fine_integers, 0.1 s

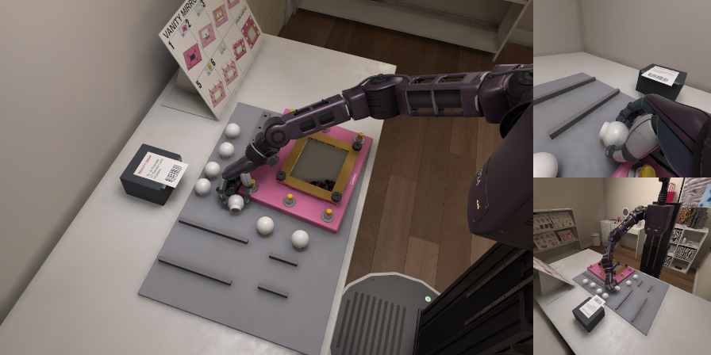R 594 -5 34, -17 53 -83, 95 30 -1, 35, tips 13 13 105, 20 61 105, 5 61 106, -8 34 55, -18 33 50. Base. Camera 374 517 943, 15 -55 -82, -95 -32 4
59386,-538,3442,-15511,-21119,-4651,3515,1255,1309,10474,1994,6103,10548,523,6065,10559,-825,3390,5547,-1819,3333,4968,0,0,0

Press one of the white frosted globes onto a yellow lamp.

59369,-525,3428,-15509,-21119,-4647,1769,1457,3532,9971,1889,5345,10345,523,5257,10251,-824,3389,5350,-1721,3332,4819,9,-6,1
